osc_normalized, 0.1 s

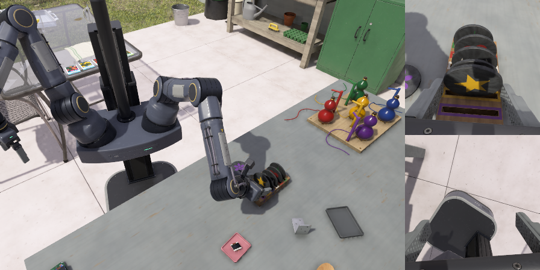R 171 -415 934, 0 0 -100, -77 -64 0, 110. L 550 402 867, -28 77 -58, 94 35 0, 74. Base. Camera 1042 9 1663, -69 24 -68, 33 94 0

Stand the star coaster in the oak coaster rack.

[0.000, 0.000, 0.000, 0.000, 0.000, 0.000, -1.00, -0.001, 0.001, -0.032, 0.000, 0.000, 0.000, -0.17, 0.000, 0.000, 0.000]
